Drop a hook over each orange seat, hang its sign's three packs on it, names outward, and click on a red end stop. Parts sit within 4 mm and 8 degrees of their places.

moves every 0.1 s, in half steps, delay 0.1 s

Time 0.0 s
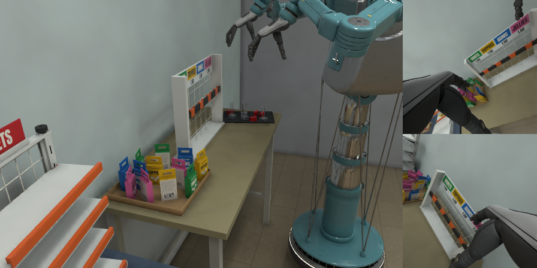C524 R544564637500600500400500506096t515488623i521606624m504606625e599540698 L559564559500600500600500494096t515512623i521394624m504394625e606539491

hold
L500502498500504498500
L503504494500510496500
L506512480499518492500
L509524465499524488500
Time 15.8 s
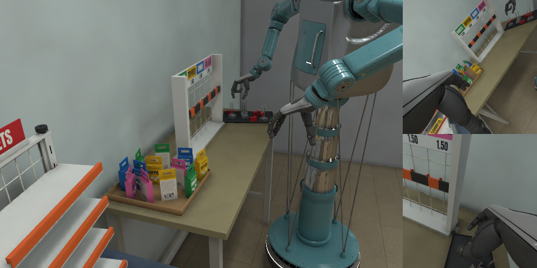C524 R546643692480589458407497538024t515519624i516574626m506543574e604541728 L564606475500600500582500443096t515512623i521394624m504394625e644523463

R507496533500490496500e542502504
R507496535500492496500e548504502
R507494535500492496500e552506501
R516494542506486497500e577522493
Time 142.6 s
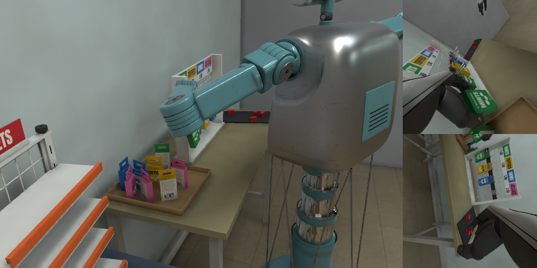C524 R630640654494585552400497493024t515520624i515574626m506543574e702548609 L490629549480598509472503404056t515488624i524417625m507417625e487577450

L596518555488512503500
L591518564487508507500
L580516573487504513500
L557510583486498519500
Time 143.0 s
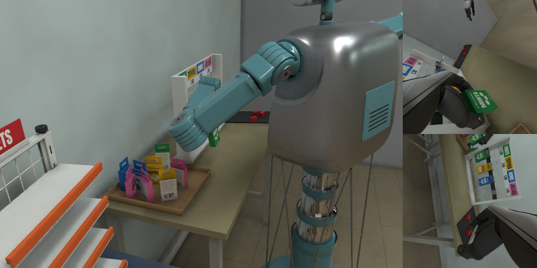C524 R630640654494585552400497494024t515520624i515574626m506543574e702548609 L510633561477597502465493407056t516488624i523417625m507417625e489596468

L533506587488492521500
L504502569490490519500
L482500541493492515500
L481500516497494510500
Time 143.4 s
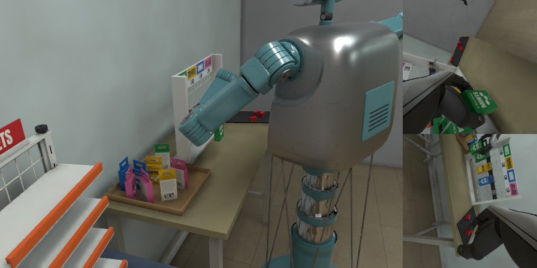C524 R630640654494585552400497494024t515520624i515574626m506543574e702548609 L514634577463593492471481406056t516488624i523417625m507417625e494605495

hold
hold
L500498500
L498498502
L483500507500502500500
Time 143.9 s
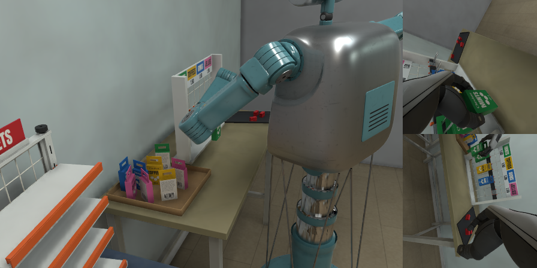C524 R630640654494585552400497493024t515520624i515574626m506543574e702548609 L512634578461592491474479406056t516488624i523417625m507417625e495605498

L471500512500504498500
L467500513
L467500513
L461500515
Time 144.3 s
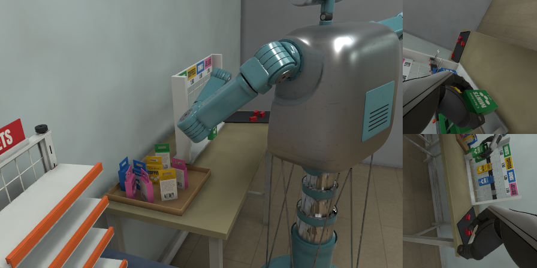C524 R630640654494585552400497493024t515520624i515574626m506543574e702548609 L507634580462592491472479406056t516488624i523417625m507417625e493603497

L454500516
L461502515
L471502512
L486500505
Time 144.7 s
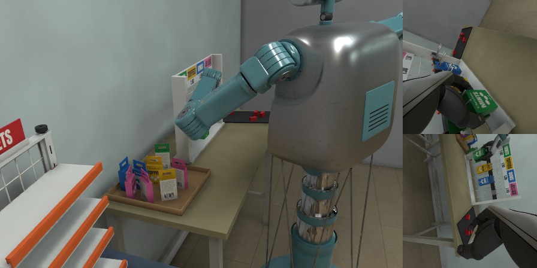C524 R630640654494585552400497493024t515520624i515574626m506543574e702548609 L499635583462592491472479406056t516488624i523417625m507417625e492601498

L496500502
hold
L500500500
Lt499496500i500502500m500502500
Lt500499500i500501500m500501500
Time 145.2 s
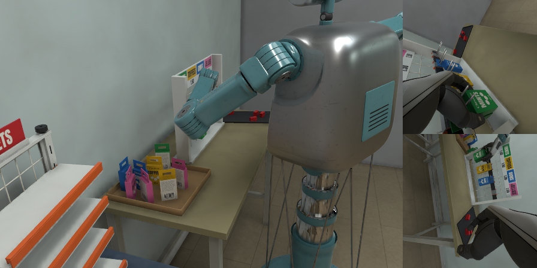C524 R630640654494585552400497493024t515520624i515574626m506543574e702548609 L497635584462592491472479406056t516488624i523417625m507417625e491601498

Lt500501500i500499500m500499500
Lt500501500i500498500m500499500
Lt500502500i500498500m500498500
Lt500503500i500497500m500497500
Lt500506500i500495500m500495500
Li500496500m500496500
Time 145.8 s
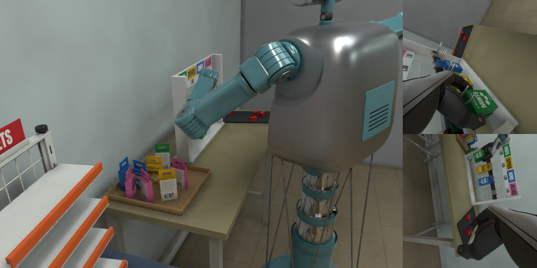C524 R630640654494585552400497493024t515520624i515574626m506543574e702548609 L497635584462592491472480406061t516490625i524415625m507415625e491601498

hold
hold
hold
hold
L521498492
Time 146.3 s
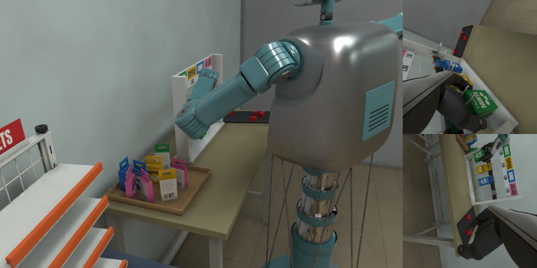C524 R630640654494585552400497493024t515520624i515574626m506543574e702548609 L497635584462592491472479406069t515495625i524411625m507411625e491601498

L544494484
L564490477
L575490472i500501500
L571492466498510496500t500496500i500503500m500502500
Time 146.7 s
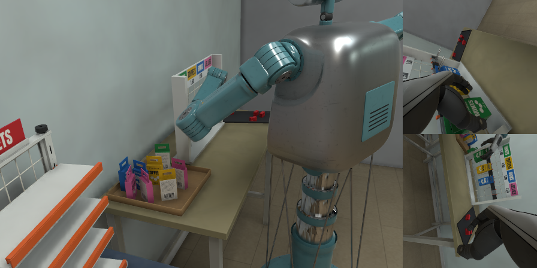C524 R630640654494585552400497493024t515520624i515574626m506543574e702548609 L507633580462592492472480406069t515495625i524411625m507411625e493602498

L554492459499520494500t500499500i500501500m500501500
L520498450501530492500t500496500i500502500m500502500
L489502445501534492500t500501500i500499500m500501500
L461504440501538492500
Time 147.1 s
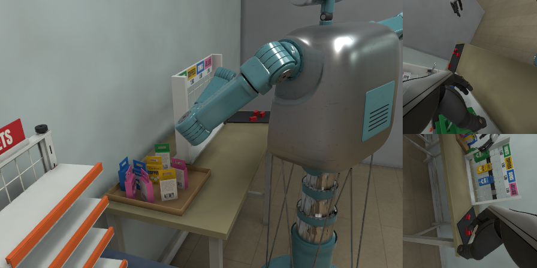C524 R630640654494585552400497493024t515520624i515574626m506543574e702548609 L515632571464593498456481412065t516493625i524413625m507412625e492603492

L447504441499538492500
L437502442499538492500
L429498444501538494500
L425496443500538496500
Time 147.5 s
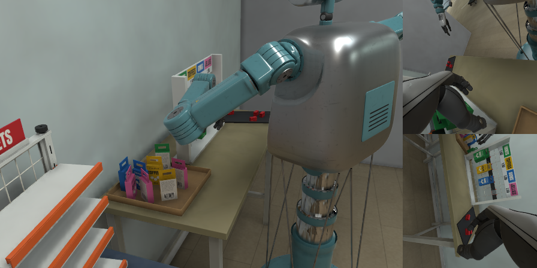C524 R630640654494585552400497493024t515520624i515574626m506543574e702548609 L504633559470595507433484428067t515494625i524412625m507413625e486593473

L422494445500538496500i500501500
L420492447500538496500m500499500
L418492449500538496500
L416492451502538498500
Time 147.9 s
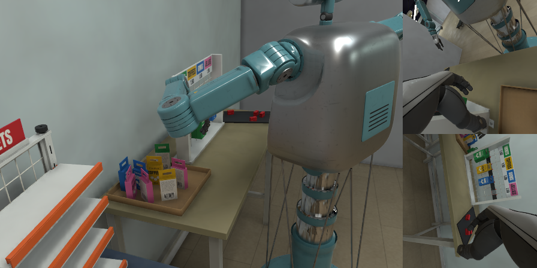C524 R630640654494585552400497493024t515520624i515574626m506543574e702548609 L487631548476596515415487449067t515494625i524412625m507412625e484582461

L416494452504538498500
L418496455504540496500
L417498457504538496500
L419506459504538496500
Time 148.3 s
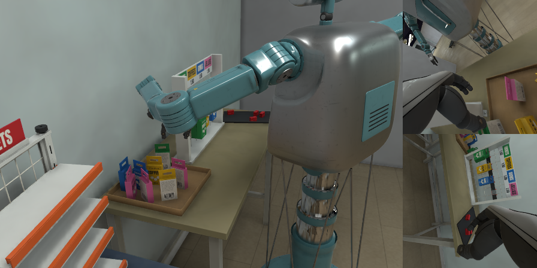C524 R630640654494585552400497493024t515520624i515574626m506543574e702548609 L470630538484596524404491474067t515494625i524413625m507412625e483579460

L425514463505538494500
L435524468507536493500
L446532475507534493500
L465538483505528494500
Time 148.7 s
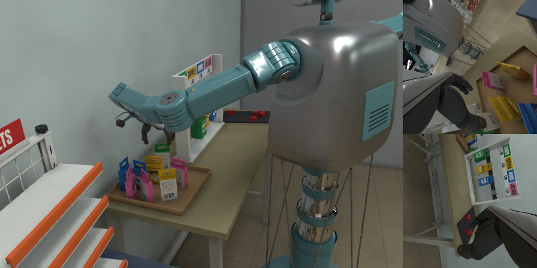C524 R630640654494585552400497493024t515520624i515574626m506543574e702548609 L455633530497595532400497499067t515494625i524413625m507412625e481581468

L483536492503520494500
L494522497500512498500
L498508500
hold
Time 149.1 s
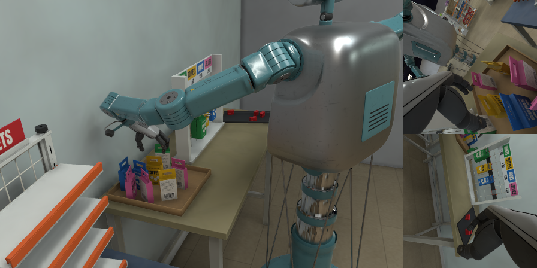C524 R630640654494585552400497493024t515520624i515574626m506543574e702548609 L452639529505594534401500512067t515494625i524413625m507412625e480583478

hold
L500516500
L500532500500498500500
L500550500
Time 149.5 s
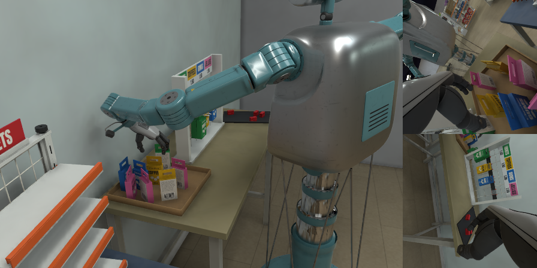C524 R630640654494585552400497493024t515520624i515574626m506543574e702548609 L452641529504594534401500512067t515494625i524413625m507412625e480583478

L500558500
L500558500
L500548500t500498500i500502500m500503500
L500538500t500497500m500502500
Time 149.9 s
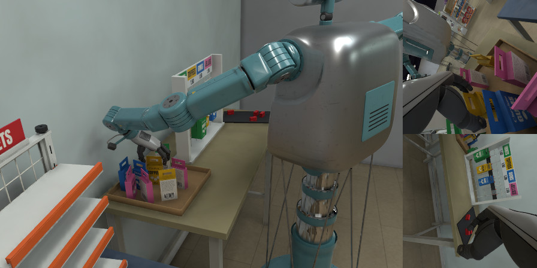C524 R630640654494585552400497493024t515520624i515574626m506543574e702548609 L452652529504594534401500511067t515494625i524413625m507412625e482587483

L500530500t500495500i500503500m500503500
L500518500t500499500i500501500m500501500
hold
hold
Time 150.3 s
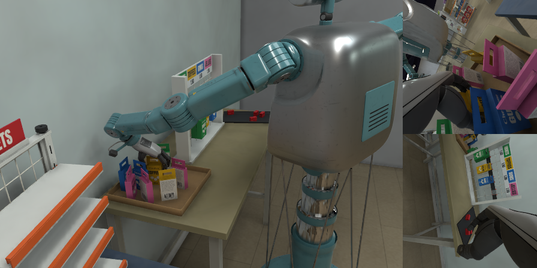C524 R630640654494585552400497493024t515520624i515574626m506543574e702548609 L452658529504594534401500511061t516491625i524415625m507415625e483589487

Lt500498500i500503500m500503500
Lt500496500i500505500m500505500
Li500505500m500505500
Lt499496500i500505500m500505500
Lt500499500i500501500m500501500
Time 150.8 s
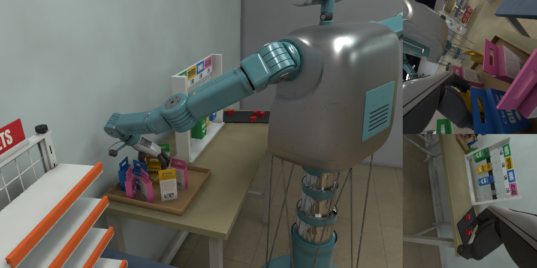C524 R630640654494585552400497493024t515520624i515574626m506543574e702548609 L452658529504594534401500511056t516489625i524419625m507419625e483589487

Lt500495500i500501500m500501500
hold
Lt500494500i500502500m500502500
Li500503500
Lm500503499
hold
L500498500t501495499
L500482500
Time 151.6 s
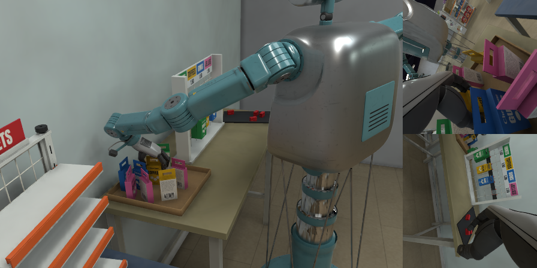C524 R630640654494585552400497493024t515520624i515574626m506543574e702548609 L452658529504594534401500511054t515489625i524420625m507419625e483589487

L500460500
L502434500500494502500e490476449
L508414505500488502500
L523408514502478504500
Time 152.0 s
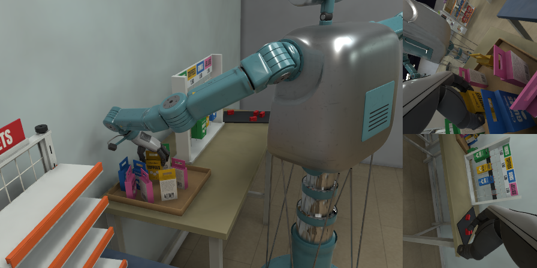C524 R630640654494585552400497493024t515520624i515574626m506543574e702548609 L452650529502594534400499510054t516489624i524420625m507419625e482587481

L540412526502470504500
L561428537502464504500
L576446547502462502500
L588466552502464502500
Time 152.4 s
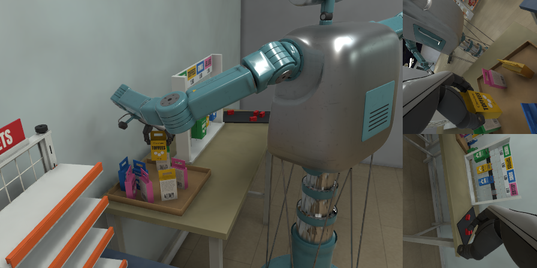C524 R630640654494585552400497493024t515520624i515574626m506543574e702548609 L459632534492594533401495490054t516489624i524420625m507419625e482581465

L594478554502464502500
L597490557502466500500e504492482
L599496559502468500500
L595502560502468500500
